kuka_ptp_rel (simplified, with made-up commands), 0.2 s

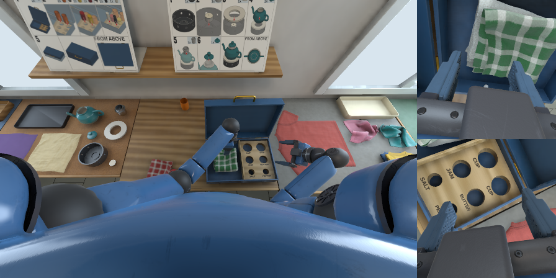R joints 51 -3 115 42 -113 -114, 375 -360 194, 41 48 -78, 91 -26 31, 93. L joints -41 20 79 1 -99 -49, 439 -98 109, -1 -1 -100, -100 0 1, 67. Torso joints 787. Base. Head 0 63. Camera 93 0 893, 45 0 -89, 0 -100 0

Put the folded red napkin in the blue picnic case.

R: PTP_REL {A1 0.02, A2 -0.06, A3 0.10, A4 0.01, A5 -0.03, A6 0.00}
L: PTP_REL {A1 -1.52, A2 -3.19, A3 7.23, A4 -2.83, A5 -0.89, A6 0.96}
L: GRIP(69.5)
